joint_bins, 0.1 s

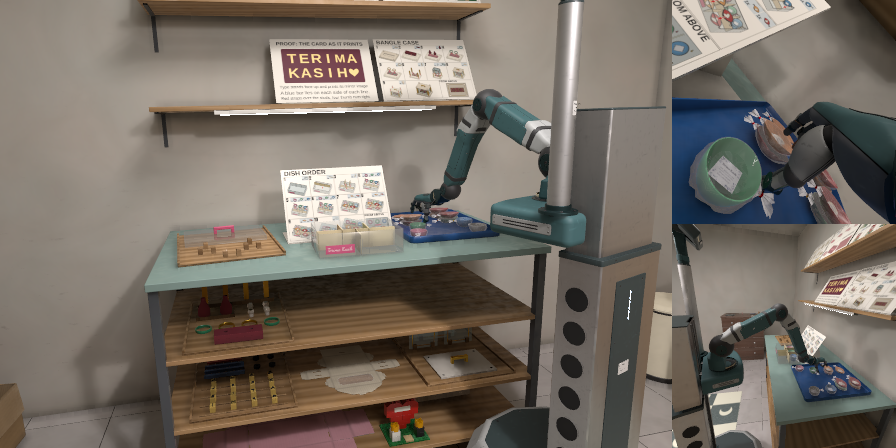R joints 6 54 100 -38 -6, 747 -65 52, 44 -11 -89, 90 -2 44, 50, tips 15 3 125, 15 91 125, 7 43 74. Torso joints 645. Base. Camera -766 1222 466, 84 -49 -22, -51 -86 -3

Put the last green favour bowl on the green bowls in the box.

127 121 130 137 130 133 128 128 128 128 128 128 128 128 128 128 128 128 128
